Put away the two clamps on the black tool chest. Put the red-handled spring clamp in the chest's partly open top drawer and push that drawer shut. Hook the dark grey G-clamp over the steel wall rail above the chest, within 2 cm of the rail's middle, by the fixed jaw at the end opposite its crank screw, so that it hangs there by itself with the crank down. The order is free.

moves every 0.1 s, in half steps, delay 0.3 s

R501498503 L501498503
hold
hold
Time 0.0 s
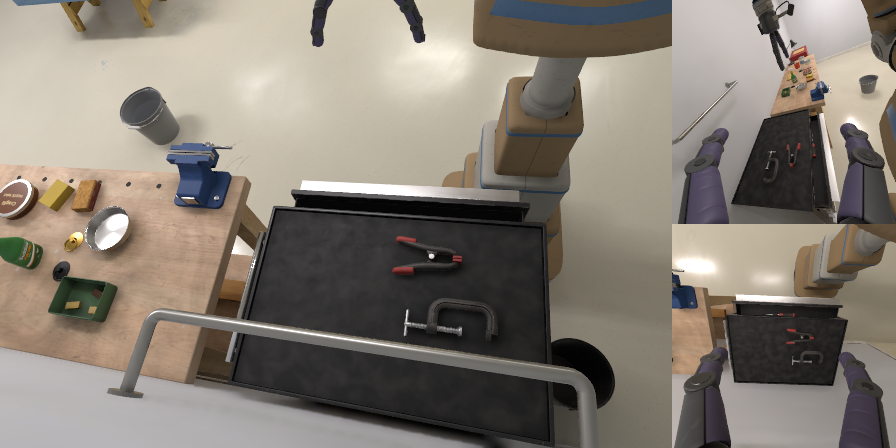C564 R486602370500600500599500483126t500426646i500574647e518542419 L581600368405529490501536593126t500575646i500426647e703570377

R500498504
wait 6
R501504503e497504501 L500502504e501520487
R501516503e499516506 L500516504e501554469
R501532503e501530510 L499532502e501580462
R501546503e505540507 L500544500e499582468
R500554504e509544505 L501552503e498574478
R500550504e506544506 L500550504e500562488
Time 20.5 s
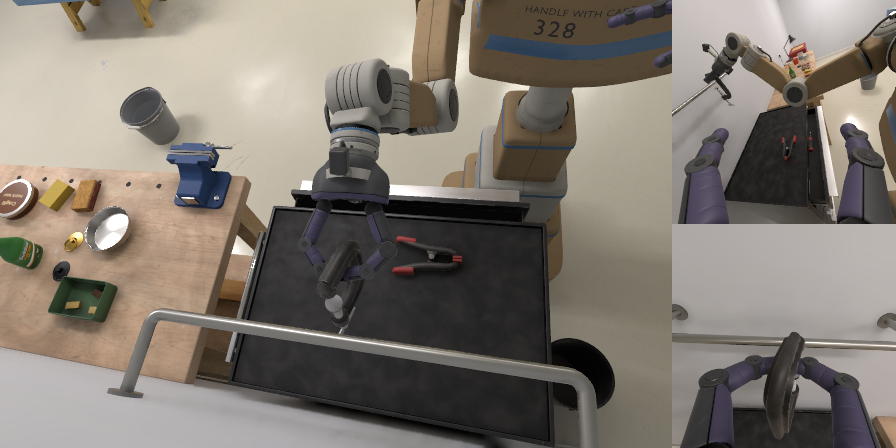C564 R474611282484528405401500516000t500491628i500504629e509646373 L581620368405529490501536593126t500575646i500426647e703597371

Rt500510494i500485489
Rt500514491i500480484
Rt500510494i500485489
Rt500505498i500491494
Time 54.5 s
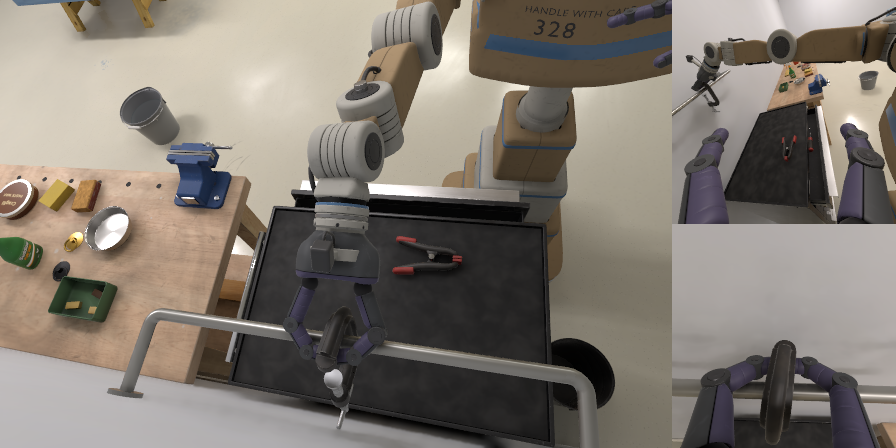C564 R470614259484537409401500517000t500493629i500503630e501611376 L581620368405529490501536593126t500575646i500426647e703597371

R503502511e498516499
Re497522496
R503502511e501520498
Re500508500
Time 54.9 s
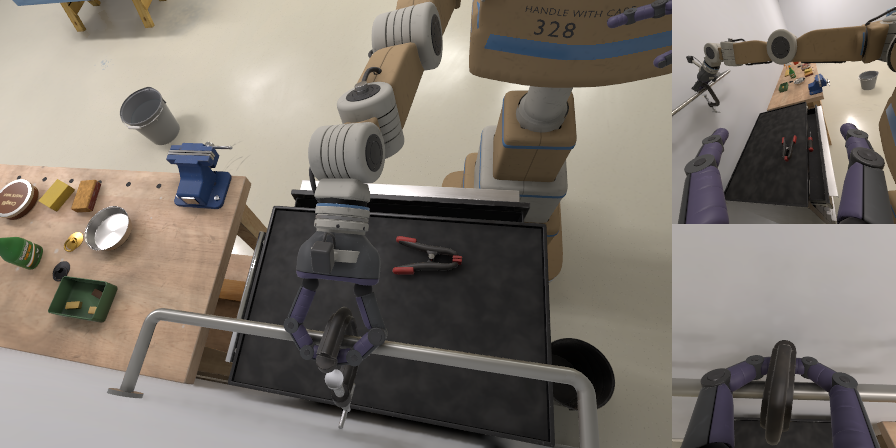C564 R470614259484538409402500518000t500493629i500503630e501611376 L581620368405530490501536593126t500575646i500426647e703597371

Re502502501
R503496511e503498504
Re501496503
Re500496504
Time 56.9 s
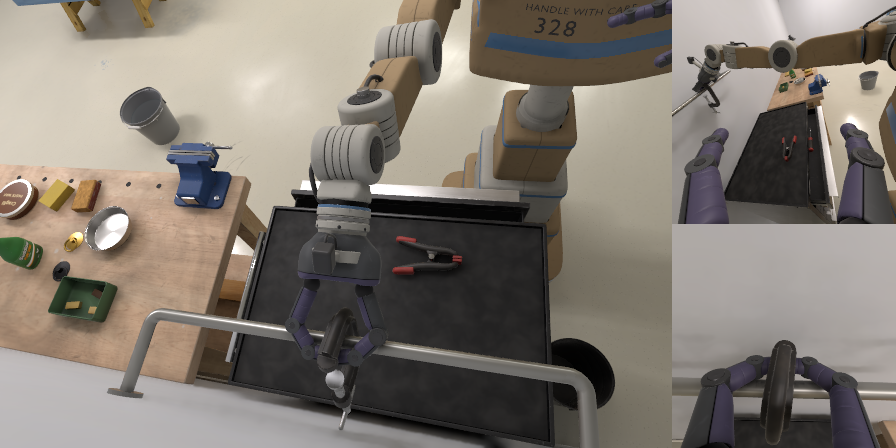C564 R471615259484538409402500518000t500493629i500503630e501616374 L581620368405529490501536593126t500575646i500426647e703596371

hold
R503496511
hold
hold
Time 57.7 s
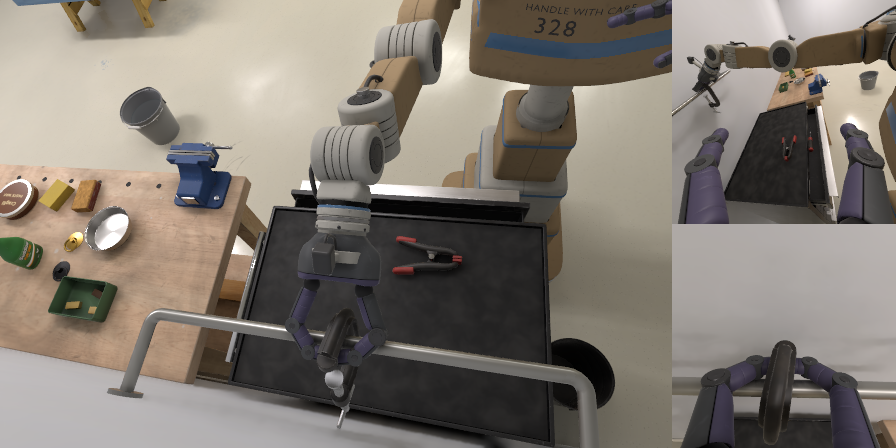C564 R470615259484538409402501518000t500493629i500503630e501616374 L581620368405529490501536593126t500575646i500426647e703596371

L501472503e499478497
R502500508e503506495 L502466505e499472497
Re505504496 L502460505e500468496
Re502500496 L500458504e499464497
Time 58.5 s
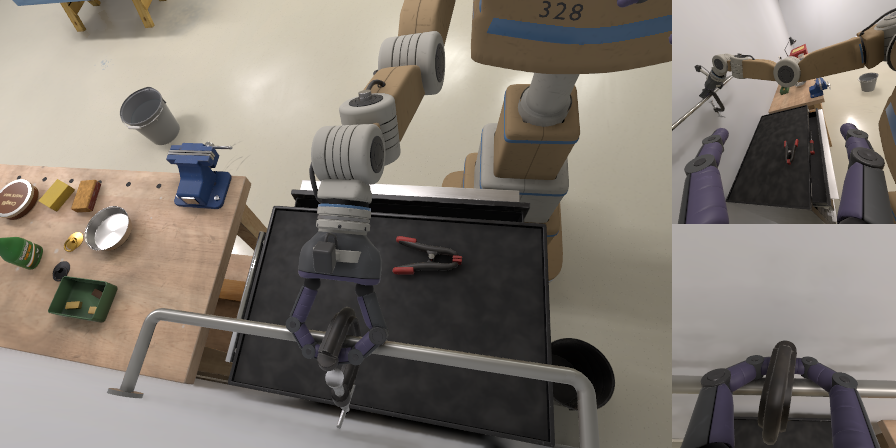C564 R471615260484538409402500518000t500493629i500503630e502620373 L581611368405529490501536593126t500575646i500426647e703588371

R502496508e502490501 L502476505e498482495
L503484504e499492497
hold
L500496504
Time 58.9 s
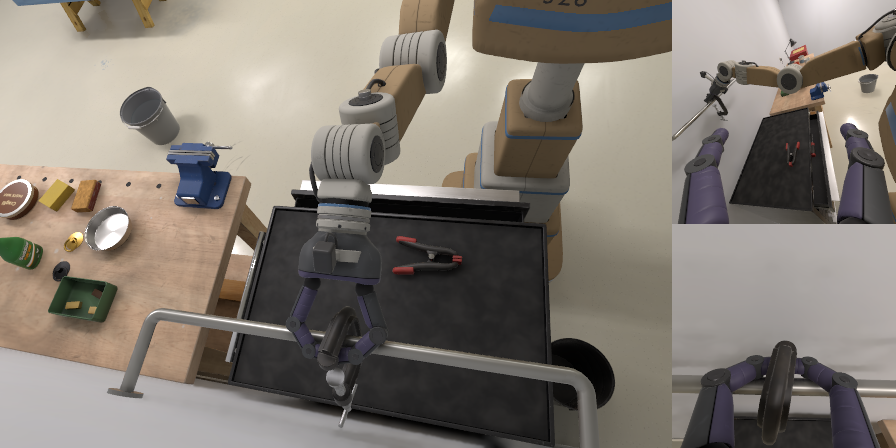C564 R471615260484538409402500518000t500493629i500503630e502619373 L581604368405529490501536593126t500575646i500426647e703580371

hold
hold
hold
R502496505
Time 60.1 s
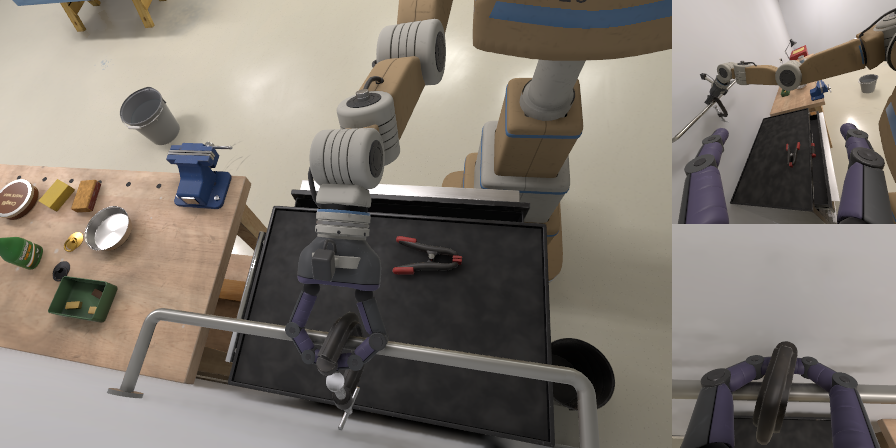C564 R470616258484540410402501518000t500493629i500503630e502615373 L581603368405529490501536593126t500575646i500426647e703579371

R503498506
hold
R503496511
hold
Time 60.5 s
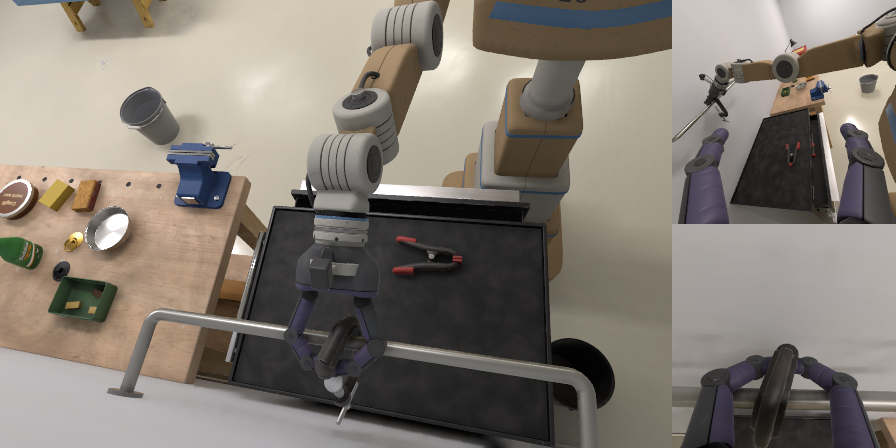C564 R470616257484541410402501518000t500493629i500503630e501608373 L581603368405529490501536593126t500575646i500426647e703579371

hold
hold
hold
R503500511t500511492i500483486
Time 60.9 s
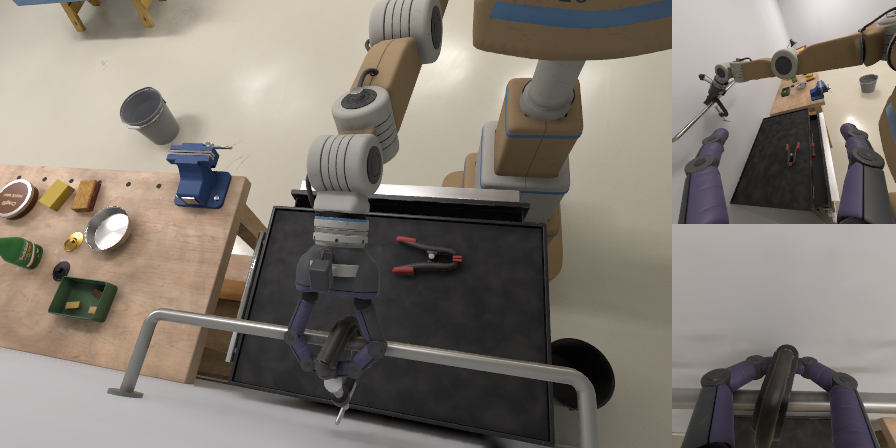C564 R470616257484541410402501518000t500493629i500503630e500605374 L581603368405529490501536593126t500575646i500426647e703579371

Rt500500497i500498495
R503500511t500487501i500516500
Rt500482501i500522501
Rt500483502i500523502
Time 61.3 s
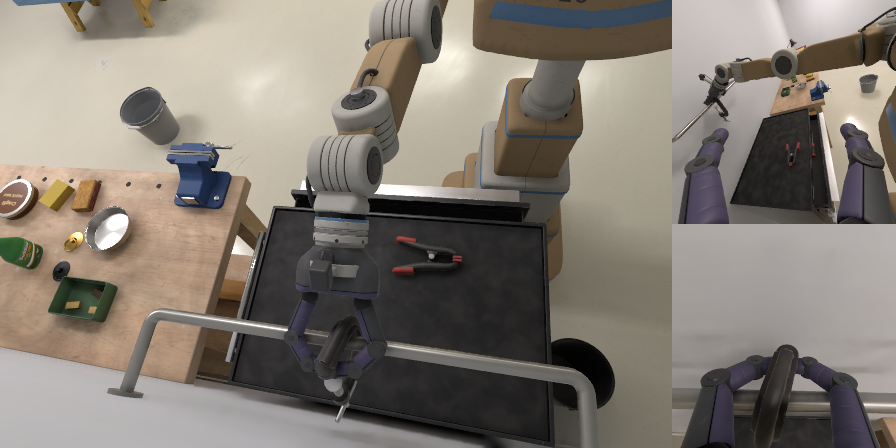C564 R470616256484541410402501518000t500493629i500503629e500605374 L581603368405529490501536593126t500575646i500426647e703579371

R502500513t500491501i500518501
Ri500511500
Ri500501500
Rt500497502i500494500
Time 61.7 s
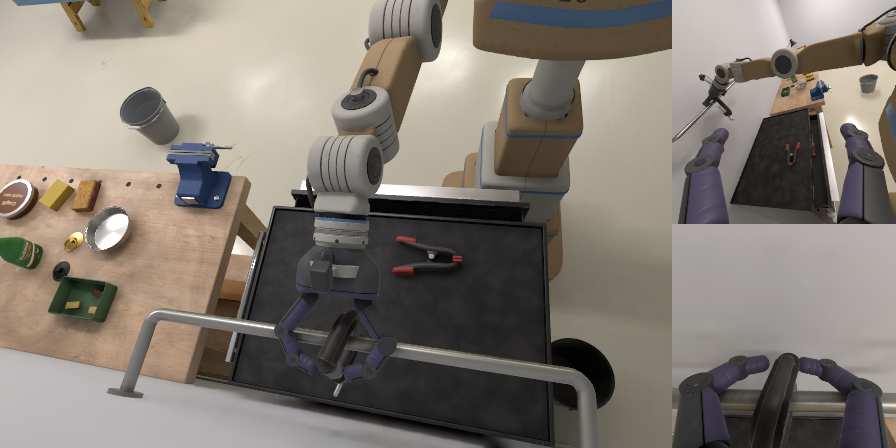C564 R470616256484541410402501518032t500475630i500524630e500604374 L581603368405529490501536593126t500575646i500426647e703579371

Rt500505498i500486497
Rt500504497i500489497
Rt500504497i500494498
Rt500499500i500497500
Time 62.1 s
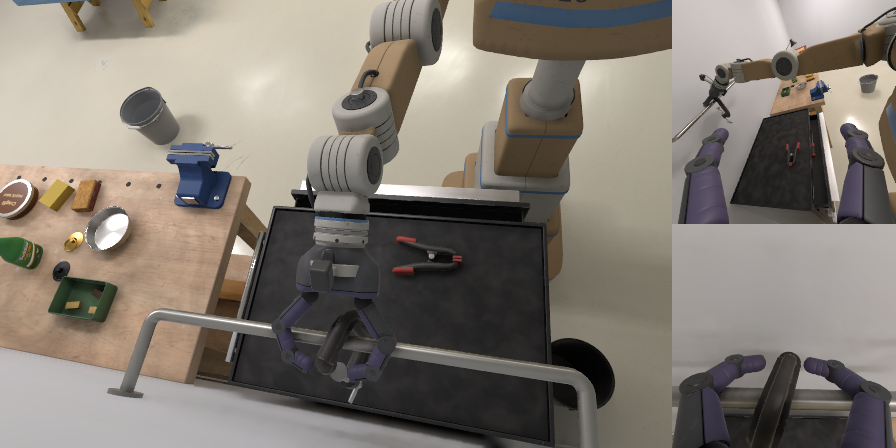C564 R470617257484542410402501518038t500472631i500527630e500606374 L581603368405529490501536593126t500575646i500426647e703579371

Ri500498501
hold
Rt500501501i500497501
Rt500502500i500497500
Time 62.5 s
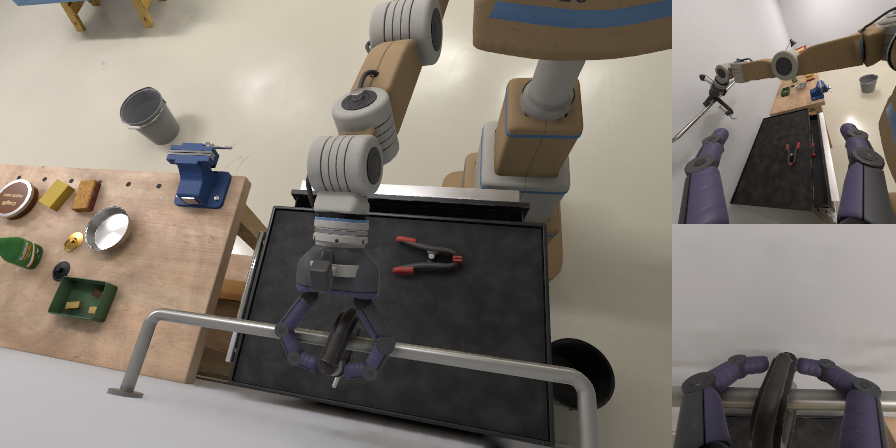C564 R470617257484542411402501518026t500476629i500519629e500606374 L581603368405529490501536593126t500575646i500426647e703579371

hold
Ri500498500
Rt500501500
hold
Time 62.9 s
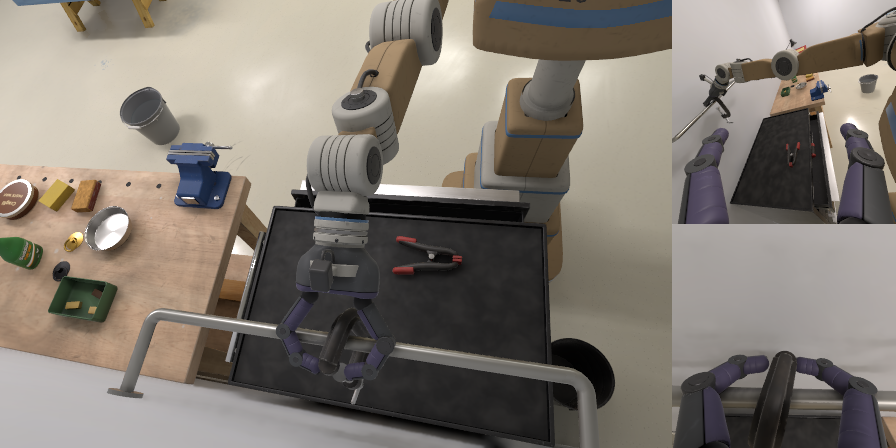C564 R470617257484542411402501518024t500477629i500517630e500605374 L581603368405529490501536593126t500575646i500426647e703579371

hold
hold
hold
hold
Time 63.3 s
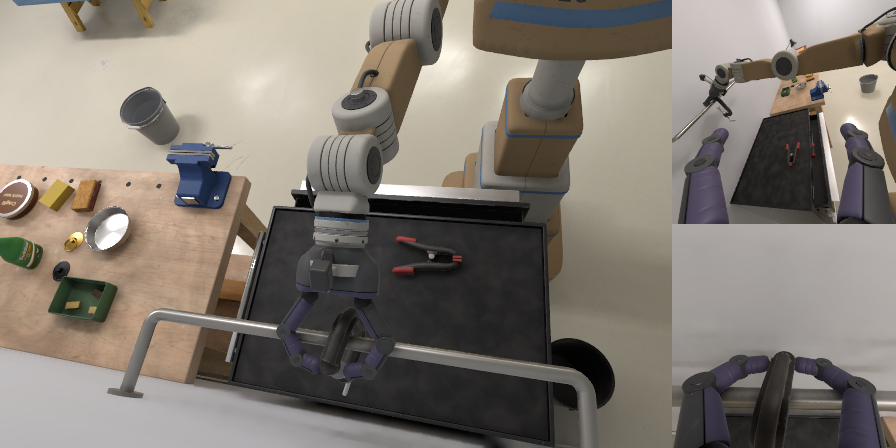C564 R470617257484542411402501518023t500477629i500517630e500605374 L581603368405529490501536593126t500575646i500426647e703579371

hold
hold
Ri500499500
hold
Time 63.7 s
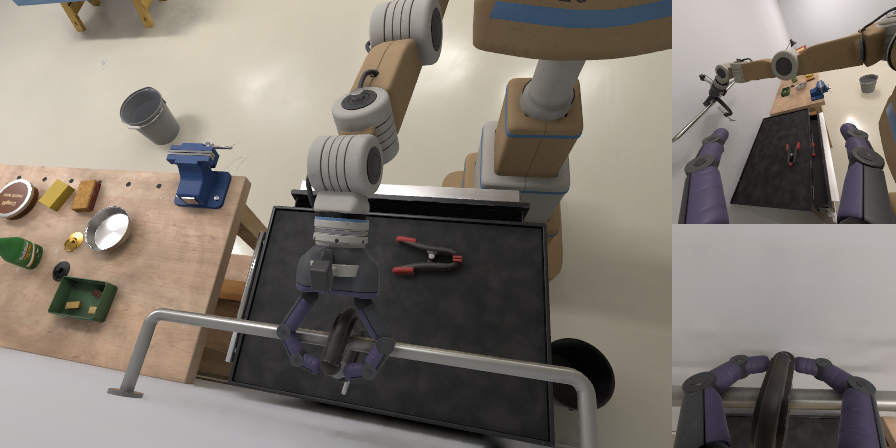C564 R470617257484542411402501518023t500477629i500517630e500605374 L581603368405529490501536593126t500575646i500426647e703579371

hold
hold
hold
hold
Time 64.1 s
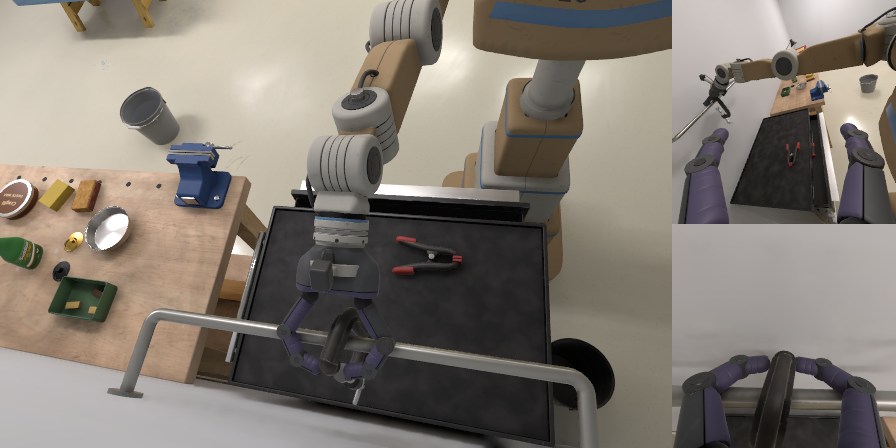C564 R470617257484542411402501518023t500478629i500517630e500605374 L581603368405529490501536593126t500575646i500426647e703579371

Rt500500501
R502496508t500497502i500504502
Rt500491503i500512503
Rt500488504i500517504
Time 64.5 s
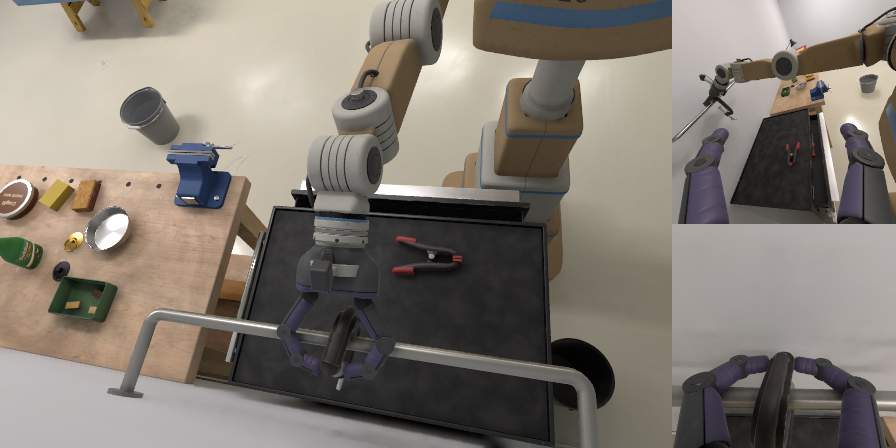C564 R470617257484542411402501518023t500478629i500517630e500605374 L581603368405529490501536593126t500575646i500426647e703579371

Rt500490503i500515503
Ri500509501
hold
R503496511
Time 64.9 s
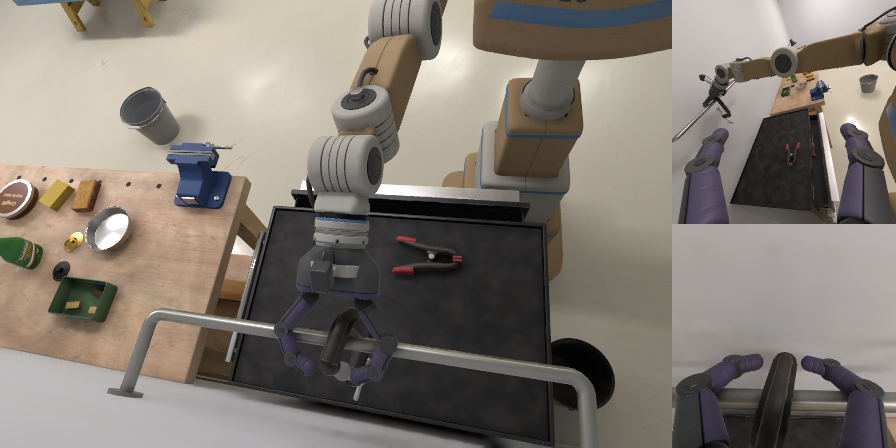C564 R470617257484542411402501518044t500468633i500529634e500603374 L581603368405529490501536593126t500575646i500426647e703579371

hold
hold
hold
R501496510
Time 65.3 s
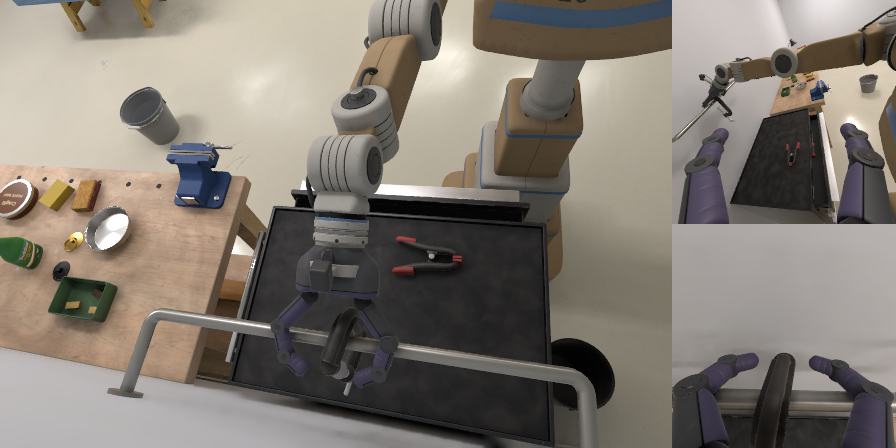C564 R470616257484542410402501518054t500465634i500535634e500604374 L581603368405529490501536593126t500575646i500426647e703579371

hold
hold
R504496514
R505490523
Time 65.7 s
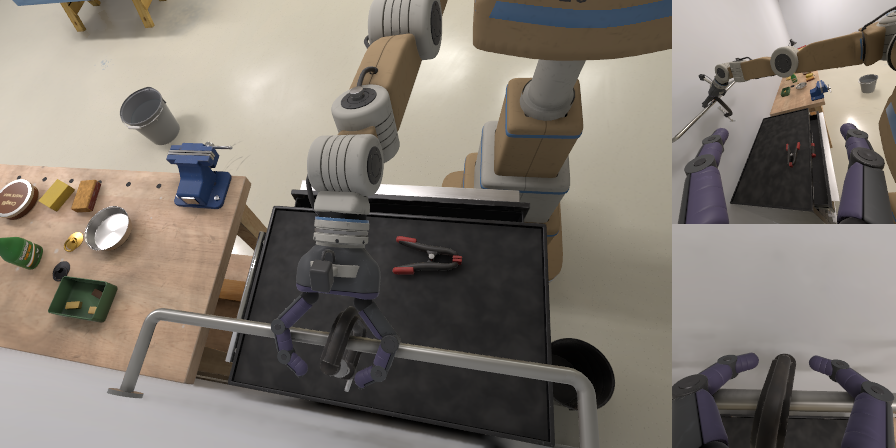C564 R470616256484542410402501518054t500465634i500535634e500603374 L581603368405529490501536593126t500575646i500426647e703579371

R506484535499498502500
R508480543497498501500
R509478550495500502500
R511480563492500502500
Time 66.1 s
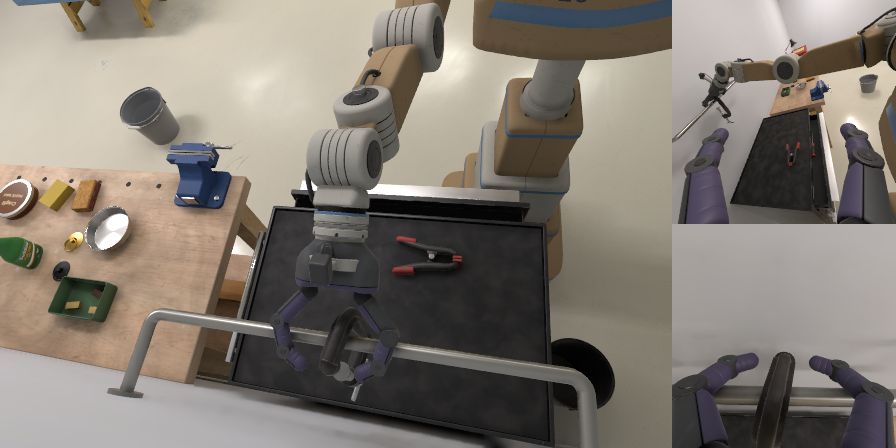C564 R470615259484542411402500518054t500464634i500535634e501609373 L581603368405529490501536593126t500575646i500426647e703579371

R514484574487500502500
R514488578486500501500e520582518
R513492576486500501500
R509494562489500503500
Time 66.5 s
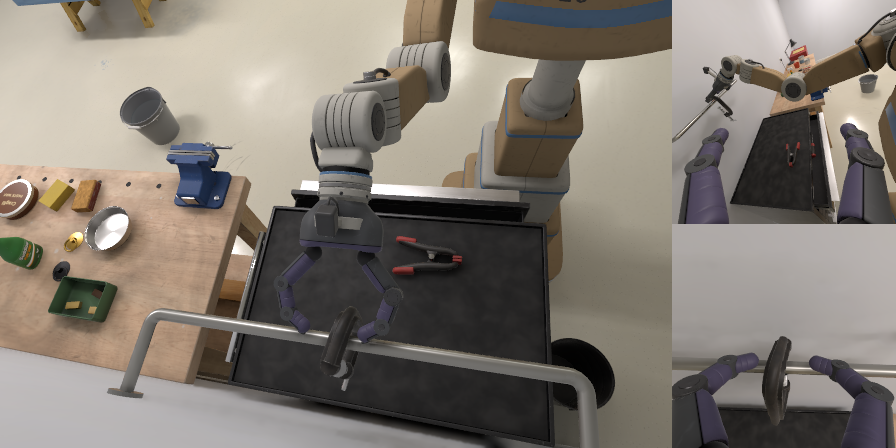C564 R472611269484537409401500517054t500464634i500535634e504626373 L581603368405530490501536593126t500575646i500426647e703579371

R507494545492498502500
R504494525
R501496510498500499500
hold
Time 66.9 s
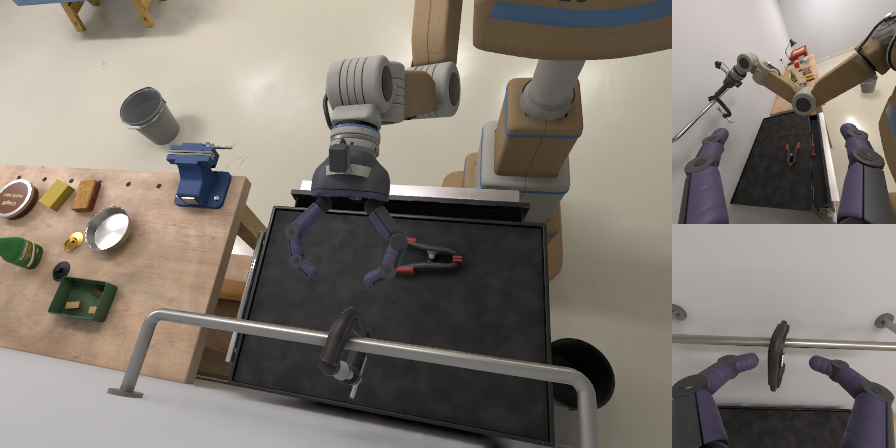C564 R475610283483529406402500517054t500464634i500535634e509641377 L581603369405529490501536593126t500575646i500426647e703579371

hold
hold
hold
hold
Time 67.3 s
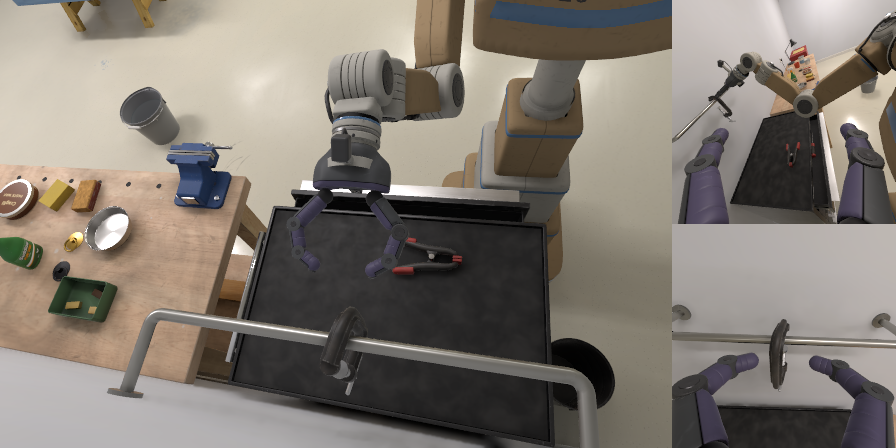C564 R475609285484527405401500517054t500464634i500535634e511643378 L581603368405529490501536593126t500575646i500426647e703579371

hold
hold
hold
hold
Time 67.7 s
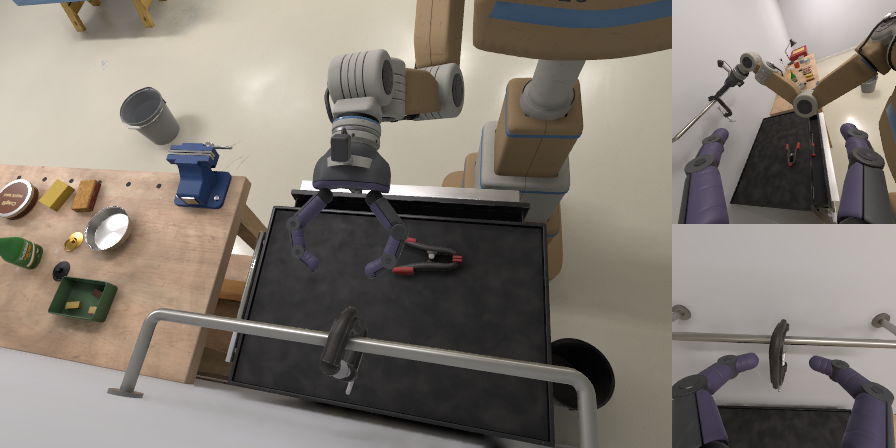C564 R475609285484527405401500517054t500464634i500535634e511643378 L581603368405529490501536593126t500575646i500426647e703579371

hold
hold
hold
Rt500498502i500502502
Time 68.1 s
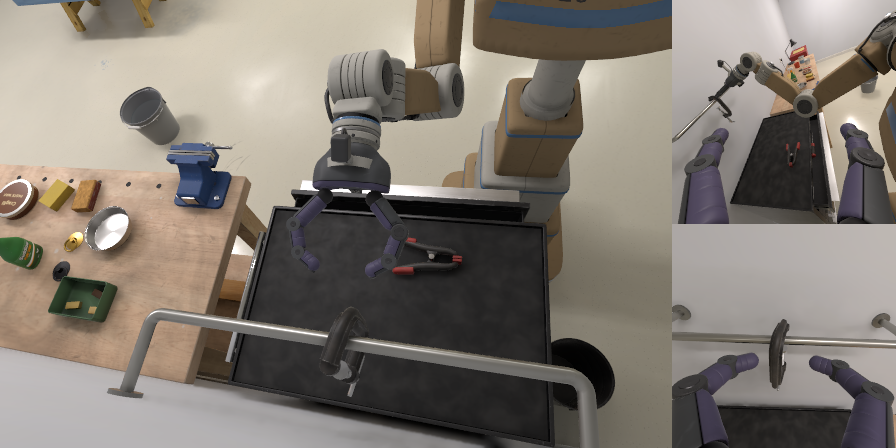C564 R475609285484527405401500517054t500464634i500535634e511643378 L581603368405529490501536593126t500575646i500426647e703579371

Rt500488508i500512508
Rt500476512i500526512
Rt500471510i500529510
Rt500474504i500524505
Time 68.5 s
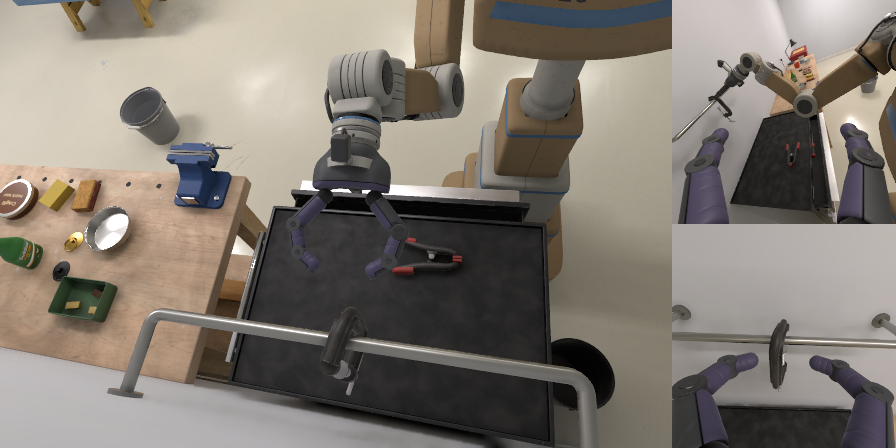C564 R475609285484527405401500517056t500463635i500536636e511643378 L581603368405529490501536593126t500575646i500426647e703579371

Rt500484500i500515501
hold
hold
R501498503t500501500i500499500
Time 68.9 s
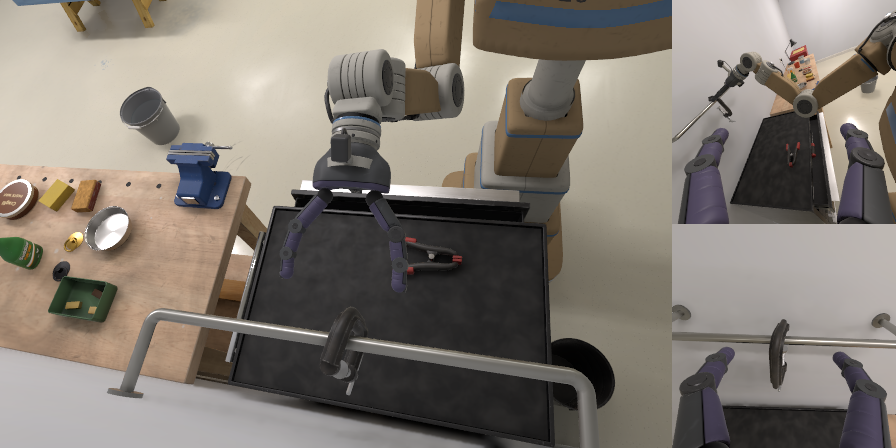C564 R475609285484527405401500517122t500430647i500569647e511643378 L581603368405529490501536593126t500575646i500426647e703579371

R502500505t500513500i500488500
R503504506
R503502506t500511499i500490499
Rt500507499i500491499
